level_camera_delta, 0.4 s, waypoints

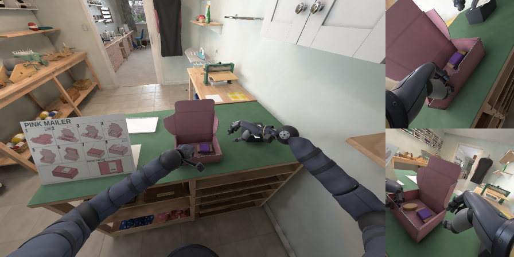R 195 453 450, -53 83 16, -43 -43 80, 25, tips 15 26 124, 21 64 125, 4 67 125, -13 65 122, -28 67 109. L -14 554 379, 6 99 15, -34 16 -93, 0, tips 16 -42 123, 20 -56 126, 4 -51 125, -11 -44 119, -27 -50 108. Base. Head -3 42. Camera 605, 0 67 74, 100 0 0

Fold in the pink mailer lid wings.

R494514504525482498490t500506500i500495500m500494500r500495500l500495500 L500505499499501501500t495471485i499527486m501503498r500501499l500500500 B500500500
